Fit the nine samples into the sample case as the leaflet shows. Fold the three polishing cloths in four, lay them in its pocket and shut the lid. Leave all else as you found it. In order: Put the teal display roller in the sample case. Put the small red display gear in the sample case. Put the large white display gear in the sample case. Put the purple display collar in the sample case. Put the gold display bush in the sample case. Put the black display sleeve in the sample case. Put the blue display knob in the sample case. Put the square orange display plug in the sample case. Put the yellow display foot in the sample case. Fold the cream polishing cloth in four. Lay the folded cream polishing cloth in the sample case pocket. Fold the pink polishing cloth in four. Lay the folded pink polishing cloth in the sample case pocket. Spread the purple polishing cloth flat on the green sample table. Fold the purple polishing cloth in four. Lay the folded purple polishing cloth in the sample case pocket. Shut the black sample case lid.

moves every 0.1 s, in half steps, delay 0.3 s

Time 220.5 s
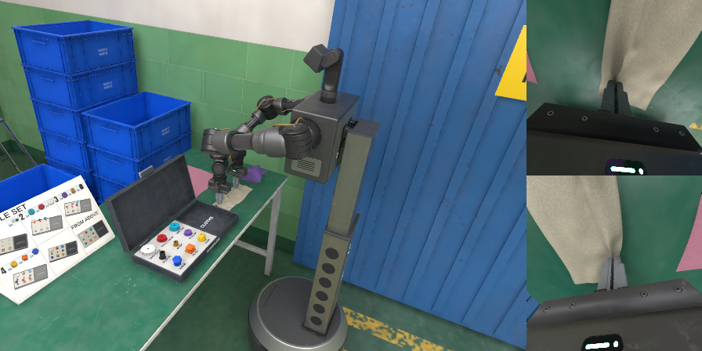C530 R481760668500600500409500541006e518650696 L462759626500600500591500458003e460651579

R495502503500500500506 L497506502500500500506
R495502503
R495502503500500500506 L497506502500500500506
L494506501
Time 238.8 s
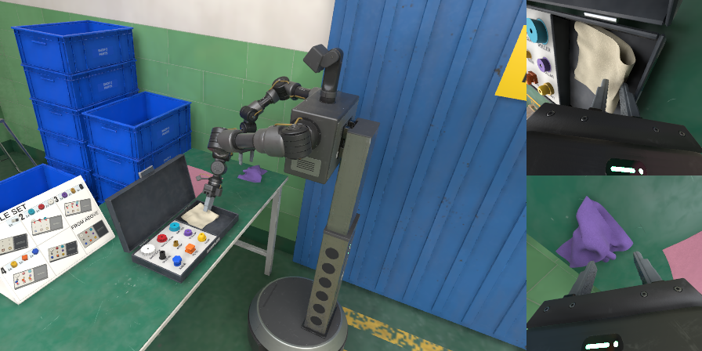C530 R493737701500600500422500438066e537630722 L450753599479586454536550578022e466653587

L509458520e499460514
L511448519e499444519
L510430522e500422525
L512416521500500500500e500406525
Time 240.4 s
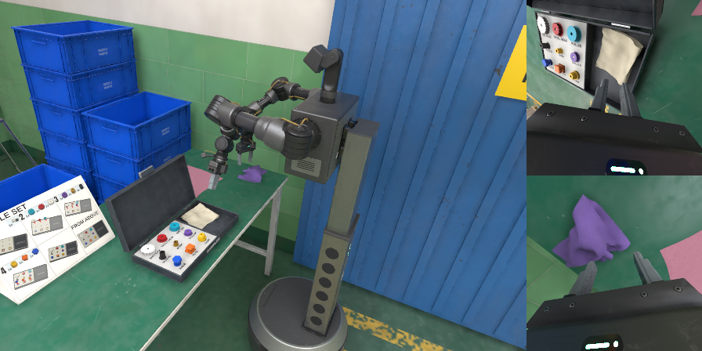C530 R487738697498600501425499434079e531632718 L455724603478588458544547576022e463621590

R414510447508482510507 L506502494511530487500
R414510447509482511500e442514420 L508502493510528485500
R415512446509482511500e448514419 L504502491508528486500
R422520450508484510500 L506504490508530486500e474498457
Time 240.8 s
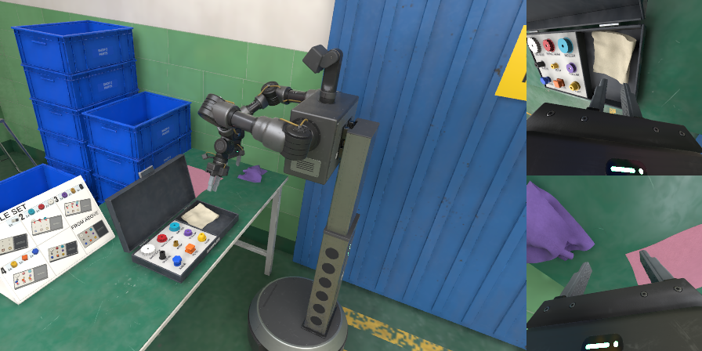C530 R471741687492599505433498426093e522634708 L456725601478592467561539569025e459618585

R432530456508486510504e468540426 L506504490509530488503e474510448
R439536461508488510500e477550430 L507504492509530488500e471518443
R442540461508488510500e480560427 L507504492508530486505e474520441
R441534464508490510500e482554418 L505502493508528486500e477510446
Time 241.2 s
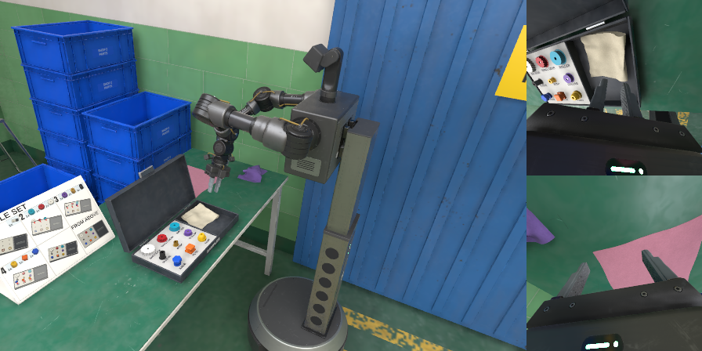C530 R453745676483598510443499418097e510640688 L457726600482596478579527555025e453617575

R447536463508490507500e489558410 L507504492508528486500
R466538476e498556423 L507502492508530486500
R487538489e506548449 L506502490509530488500
R499528503501500502500e508532477 L506502490509530488500
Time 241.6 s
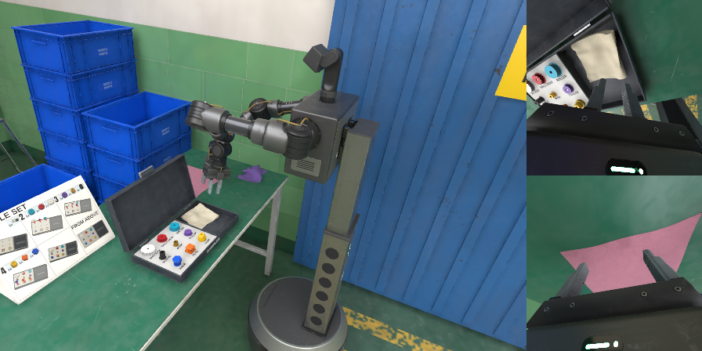C530 R441752668477597513450500414097e507651671 L458727598487598487591517538030e448619564

R501518502e507518487 L510502492508530486503
R500512504 L510502492508530486500
R500512500 L507502492509528488500e488512454
L503502494507518492500
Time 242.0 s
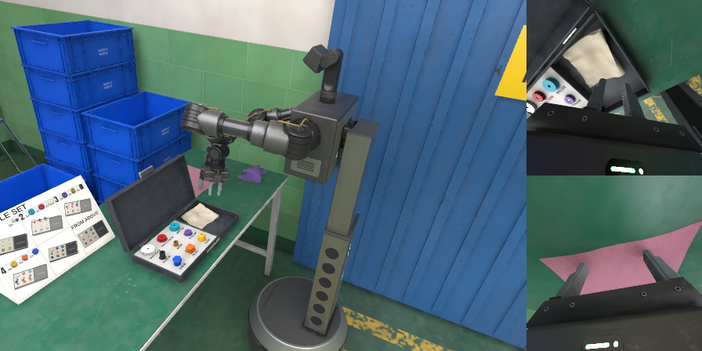C530 R439758667476596514451501413097e508658664 L459727596494600495598507519030e445619556

hold
hold
L501500502
hold
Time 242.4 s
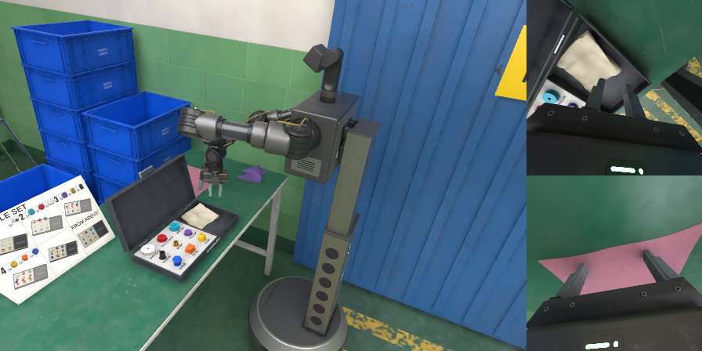C530 R439759667476596514451500413097e508660662 L460727595500600500600500506033e444621550

hold
hold
hold
hold
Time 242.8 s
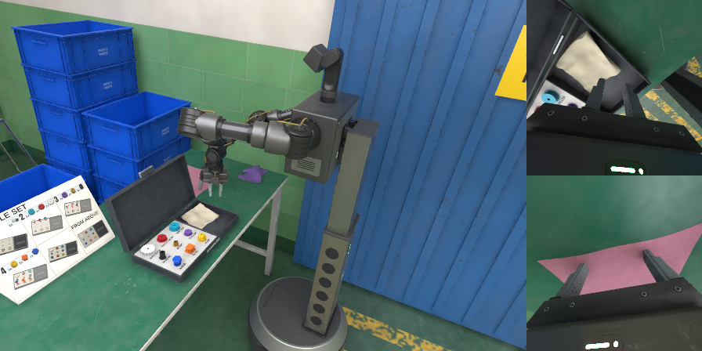C530 R439759667476596514451500413097e508660662 L460727595500600500600500506033e444621549

hold
hold
R502504499
R504506500
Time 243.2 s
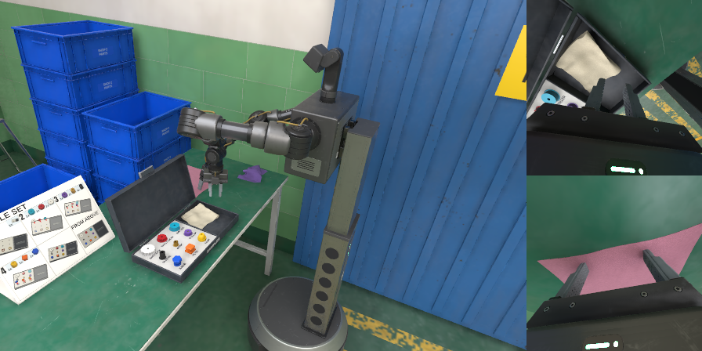C530 R439759667476596514451500413097e508660662 L460727595500600500600500506033e444621549

R508506498
R515506494
R524506489
R533506486
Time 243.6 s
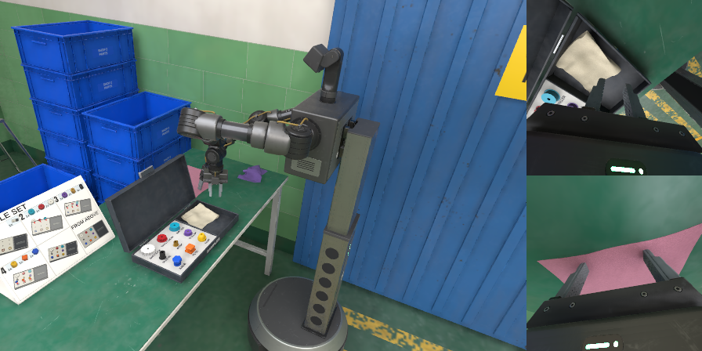C530 R439759667476596514451500413097e508659663 L460727595500600500600500506033e444621549

R542506481
R551506476499498498500
R553504475
R553504475
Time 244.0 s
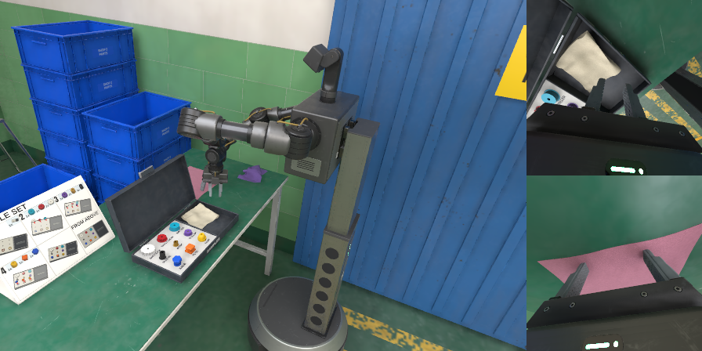C530 R445759664476596514451500413097e509657672 L460727595500600500600500506033e444621549

R551504476500498500500
R553504475
R553506475
R551506476
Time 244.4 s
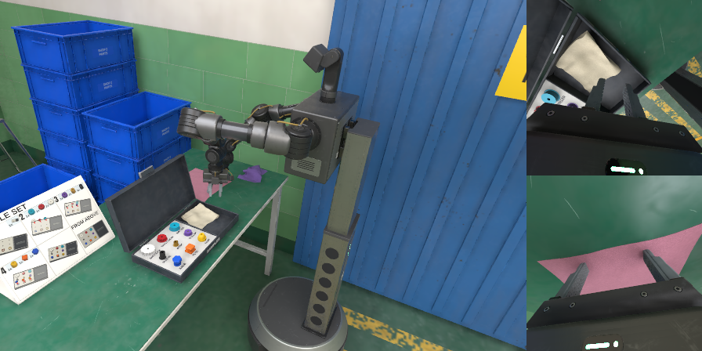C530 R455759659475596514452500412097e511656680 L460727595500600500600500506033e444621549

R550506475499498498500
R551506476
R551506476e505502509
R553506475
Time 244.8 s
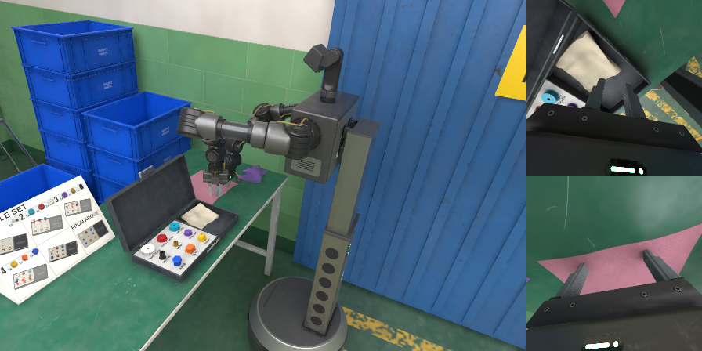C530 R464759654475596513452500412097e514657684 L460727595500600500600500506033e444621549

R553506475499498498500
R553506475
R553506475
R553506475
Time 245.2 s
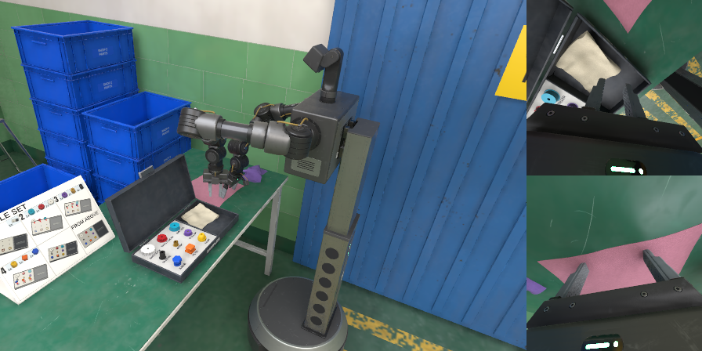C530 R474759649475596513453500412097e515657686 L460727595500600500600500506033e444621549

R553506475
R553506475500498500500
R551506476
R553506475
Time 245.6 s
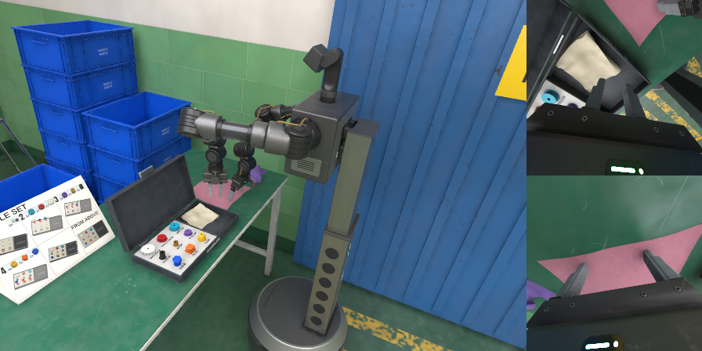C530 R484759644475596513454500411097e516659686 L460727595500600500600500506033e444621549

R553506475
R551506476
R545506477499498498500
R539506480
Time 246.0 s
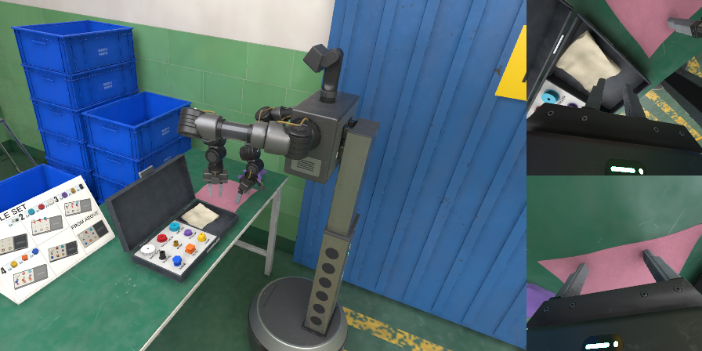C530 R494759640475596513455500411097e517663685 L460727595500600500600500506033e444621549

R531506485
R522506490e496504489
R513506495e498502492
R506504499
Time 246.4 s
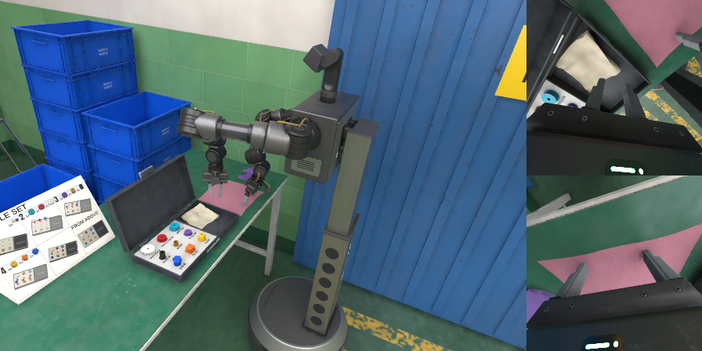C530 R501759636475596513455500411097e517665683 L460727595500600500600500506033e444621549

R503492501
R502474503500500500490
R499444519500500500490e474438507
R499430530500500500480e468412513
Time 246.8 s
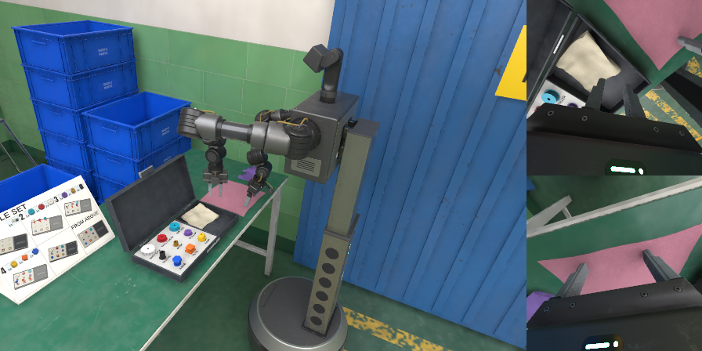C530 R503759635475596512455500411097e516665682 L460727595500600500600500506033e444621549

R498446526e476428511
hold
hold
R499500503
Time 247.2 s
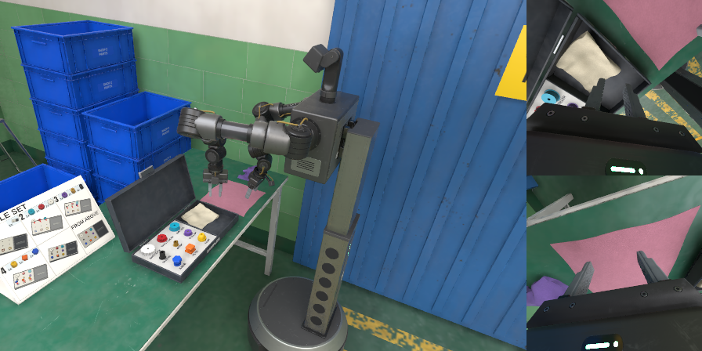C530 R502748639475596512455500411077e511652684 L460727595500600500600500506033e444621549

hold
hold
hold
R498498513496514497496 L507506517500508500500
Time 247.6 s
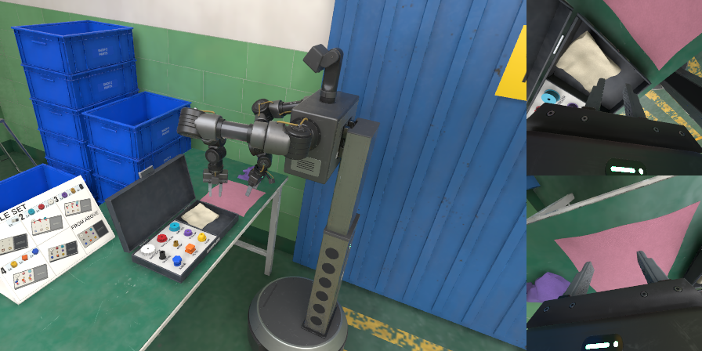C530 R503747640475596512455500411077e511651684 L460727595500600500600500506033e444621549

R496498525494528497493 L512512534500518500500
R494498535491536496500 L515516547500524500500
R494498535491538496496 L516514549500524500500
R493496533492538498500 L515514547500522500500
R492496532492538498497 L515516544500522500500
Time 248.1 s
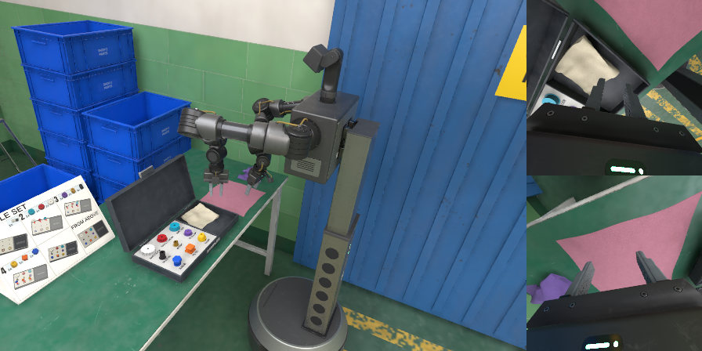C530 R502747643478597513445498417070e513651689 L462729599500600500600500498033e445622555

R494496531491536496500 L513518536500520500500
R493498533491536496496 L511520533500516500500
R493498533492536498500 L509522529500514500500
R495498532492536498497 L508522527500512500500
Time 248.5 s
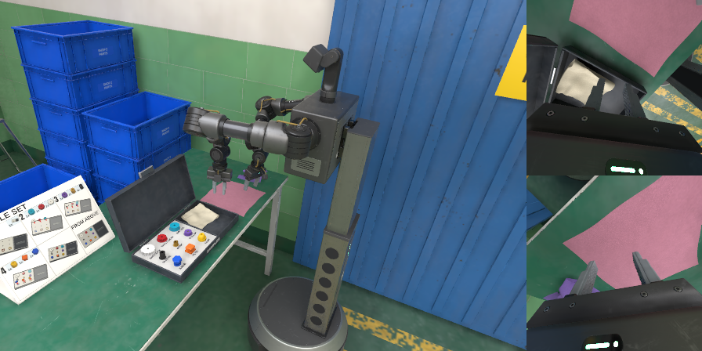C530 R501746649483598512427495432063e516650694 L464732607500600500599500484033e447624562

R495496532491538496500 L509522525500512500500
R494496531491538496496 L506522524500512500500
R494496531491536496500 L507524526501512502500
R492496532492536498497e520492528 L507524526501510502500
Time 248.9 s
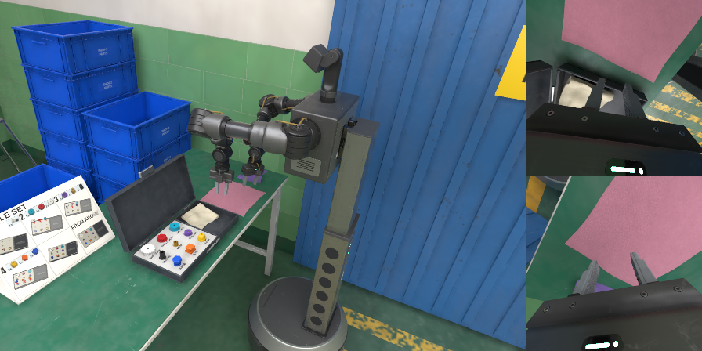C530 R499746656488599509411494456056e522649703 L467737614500600499596499473033e451629570

R493496533492536498500e519490526 L507522526500510500500
R493498529492536498496 L506522524502512499500
R490504519494536497500 L506522524502512499500e513526520
R483510507495536496496 L508524523500512500500e514532517
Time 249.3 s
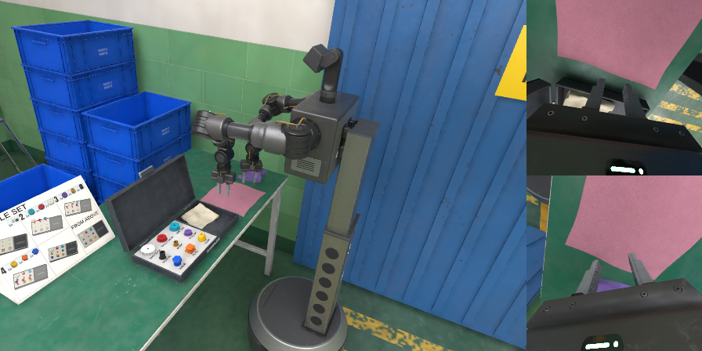C530 R498745662493600506402494481049e526648708 L468741619500600499594500466033e454632576

R482514501495536496500 L507528521500510500500e516534516
R479516500496538497496 L504536516500508500500e516536512
R481516499496538497500 L501544511e515544506
R481516499496536497495 L502550503e513554499
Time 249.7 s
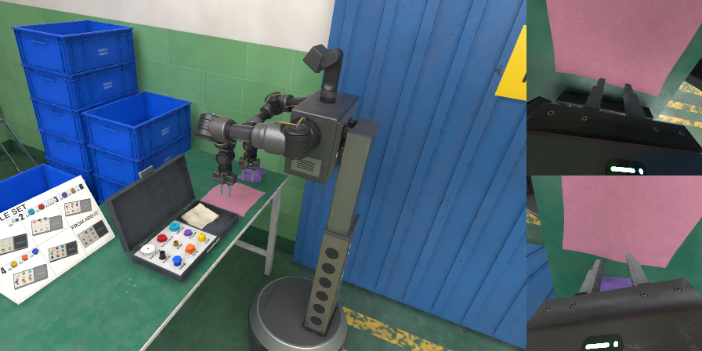C530 R496746666496600503400496506041e527649709 L470746624500600499591499458033e457638579

R482514501496536497500 L502544499e510544492
R482516501498534497500 L499528498
R488532500499524498500 L500518500
R497544499 L500512500
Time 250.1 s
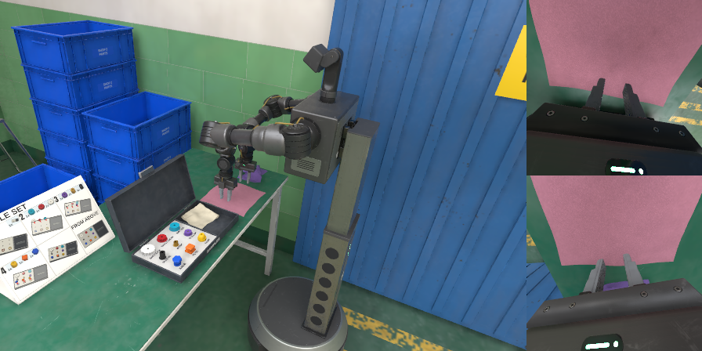C530 R492749666499600501405499532032e526652707 L470755626501600499590499456033e460647580

R500540500 L502510499
R500526500 L500508500
R500518500 L500508500
R500514500
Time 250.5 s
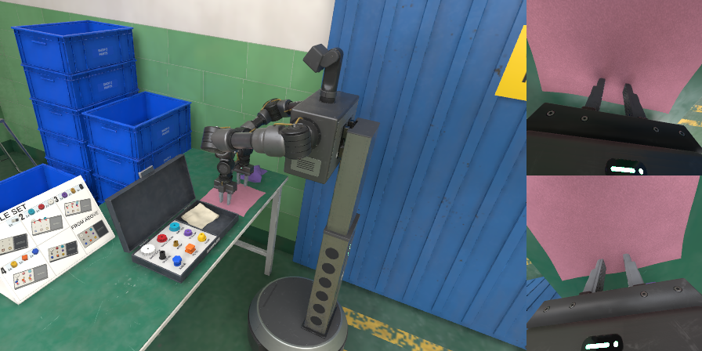C530 R490756666500600500411500545032e526658704 L470759626500600499590499456033e461650580

R500510500
hold
hold
R500502500500500500494 L500506500500500500493
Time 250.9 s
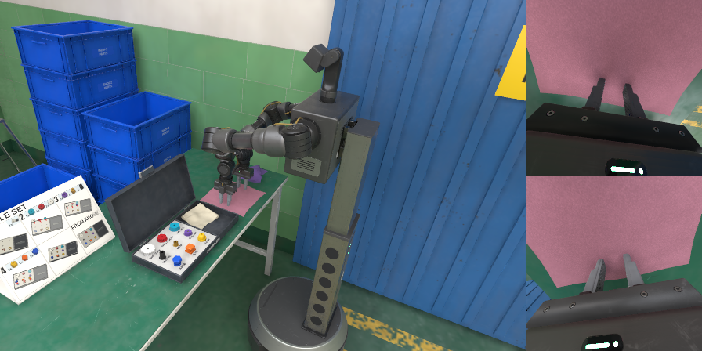C530 R490760666500600500410500545032e527659703 L470760626500600500590500456033e461650580

hold
hold
hold
hold
hold
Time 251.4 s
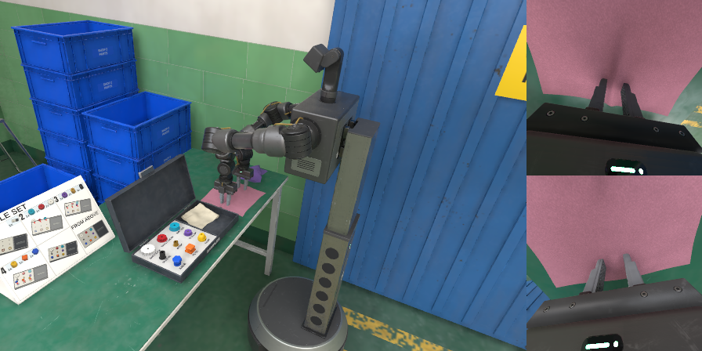C530 R490760666500600500410500545032e527659703 L470760626500600500590500455026e461650580

hold
L499504498500500500503
R498502501500500500496 L499504498500500500496
hold
hold
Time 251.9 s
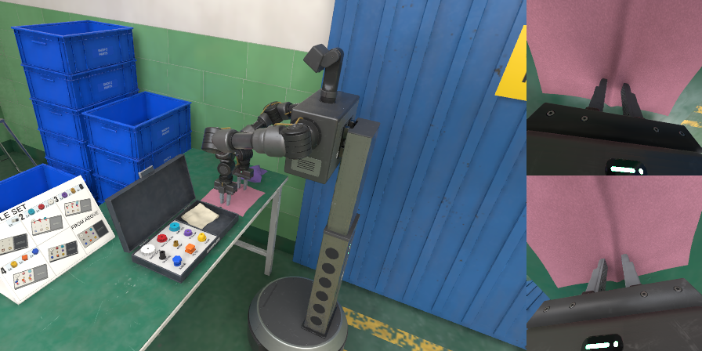C530 R490760666500600500410500545027e527659703 L470760626500600500590500455026e461650580

hold
R501502502500500500494 L500506500500500500494
hold
hold
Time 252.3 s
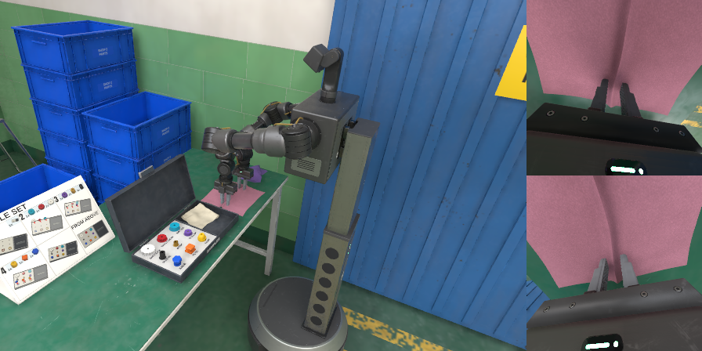C530 R490760666500600500410500545023e527659703 L470760626500600500589500455022e461650580

R498502501
R498502501500500500496 L500504500500500500496
hold
hold
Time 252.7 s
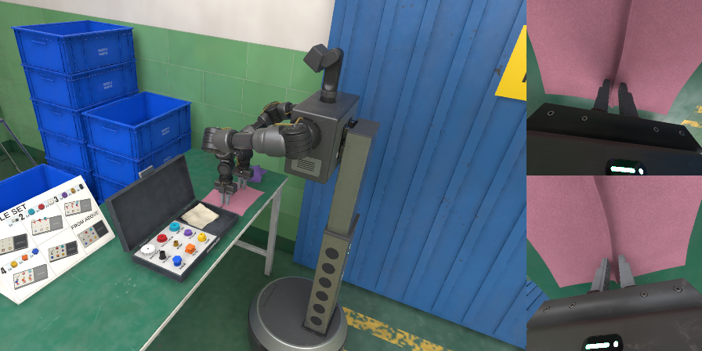C530 R490760666500600500410500545017e527659703 L470760626500600500589500455017e461650580

hold
R500502500500500500496 L500506500500500500496
hold
hold
hold
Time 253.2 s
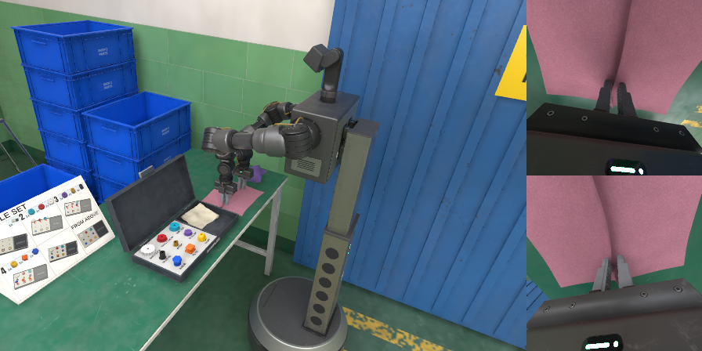C530 R490760666500600500410500544007e527659703 L470760626500600500589500455008e461650580

R500502500499500498497 L500504500500500500497
hold
R498502501500500500505 L499506498500498500505
hold
R501502502500500500495 L500504500499500498495
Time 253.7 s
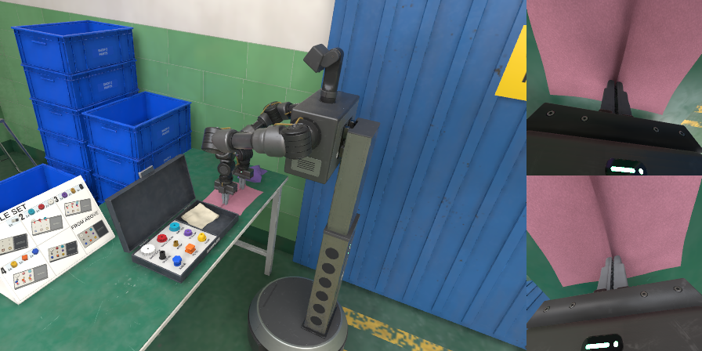C530 R490760666500600499410501544002e527659703 L470760626500600500589500455002e461650580

hold
L500506500500500500500
hold
hold
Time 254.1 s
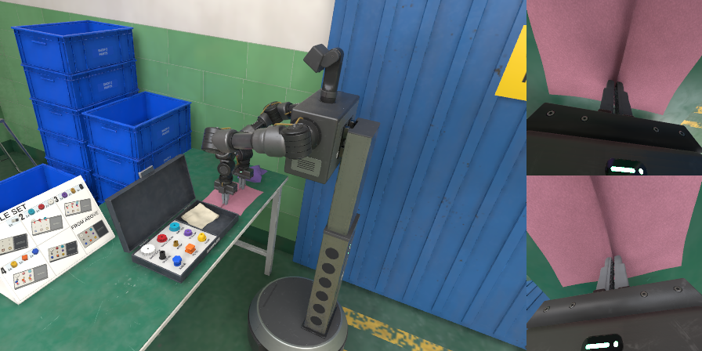C530 R490760666500600500410500544004e527659703 L470760626500600500590500455004e461650580

R498502501
hold
hold
hold
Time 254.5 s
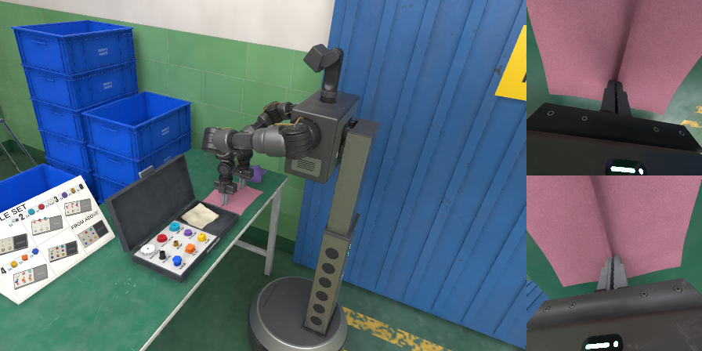C530 R490760666500600500410500544002e527659703 L470760626500600500590500456002e461650580

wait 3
R498486501 L499490498
R498470501 L499474498
R499460503 L498460501
R503460501 L500458500
R503458501 L502458499
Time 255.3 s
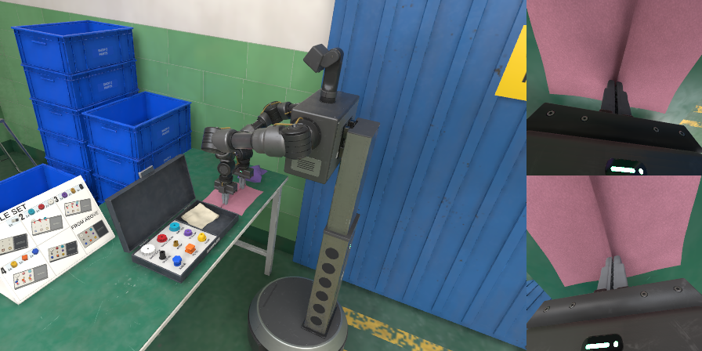C530 R490757666500600499410500544002e527658704 L470757626500600500590500456002e460649580

R500458500 L499458498
R493454504 L492454502
R488448507e487458505 L487450505
R484444509e485446506 L483446507
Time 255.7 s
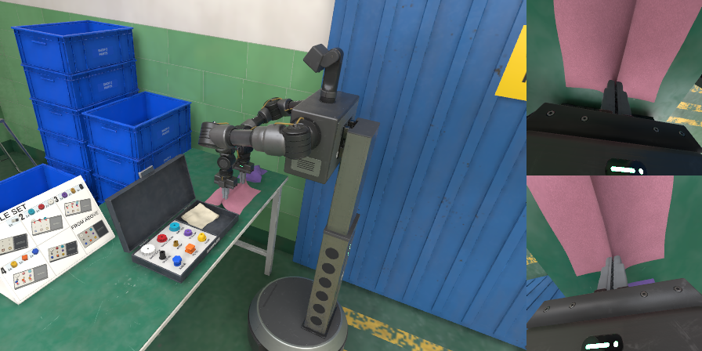C530 R490749666500600499410500544002e527653707 L470749626500600500590500456002e457643579

R484444509e484442504 L483444507
R484444509e489448504 L483444507
R484444509e489454501 L483444507
R484444509e488448500 L482444508
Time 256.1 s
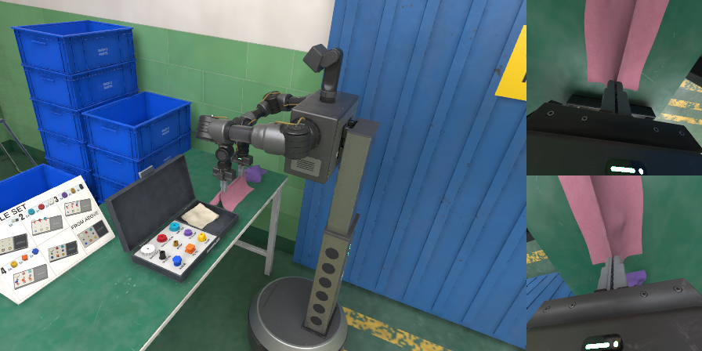C530 R487738668500600499410500544002e524643708 L467738627500600500590500456002e455635578

R486450508e486446496 L485448506
R490466506e492460498 L490466503
hold
hold
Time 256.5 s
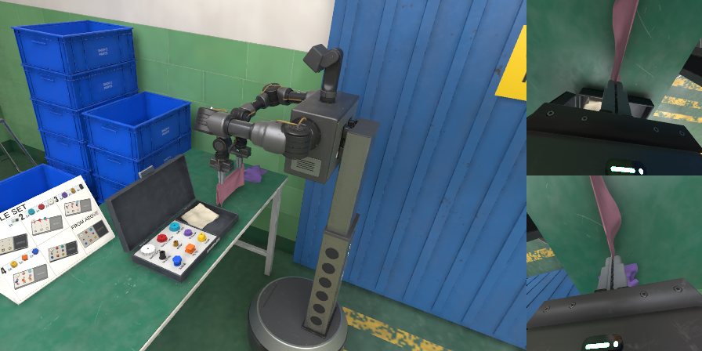C530 R484727669500600500410500544002e522633708 L464727629500600500590500456002e454626577

hold
L500500500
hold
hold
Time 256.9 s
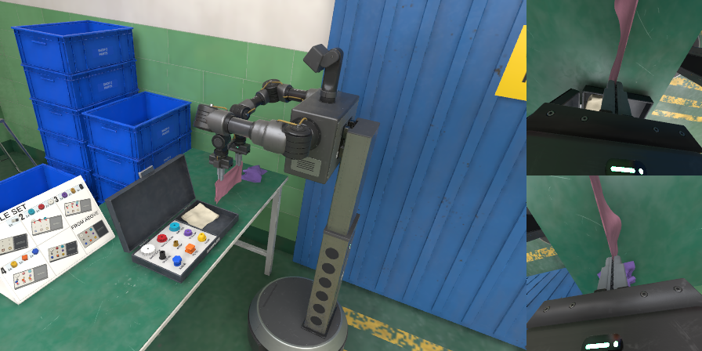C530 R483725670500600499410501544002e522631708 L463725629500600500590500456002e454625577

hold
hold
hold
hold
